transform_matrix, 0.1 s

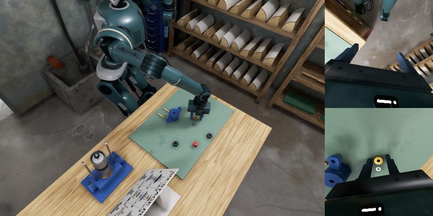R 503 -335 26, 0 0 -100, 100 1 0, 39. L 271 98 272, 0 0 -100, 0 100 0, 110. Base. Camera 397 -993 937, -8 60 -79, 99 16 2
right matrix: -0.008 1.000 0.003 0.503 1.000 0.008 -0.003 -0.335 -0.003 0.003 -1.000 0.026; gripper: 0.039
left matrix: -1.000 0.000 -0.001 0.271 0.000 1.000 0.000 0.098 0.001 0.000 -1.000 0.272; gripper: 0.110
base: 0.000 0.000 0.000

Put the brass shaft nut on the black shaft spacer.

right matrix: -0.008 1.000 0.004 0.503 1.000 0.008 -0.003 -0.334 -0.003 0.004 -1.000 0.026; gripper: 0.001
left matrix: -1.000 0.000 -0.001 0.271 0.000 1.000 0.000 0.098 0.001 0.000 -1.000 0.273
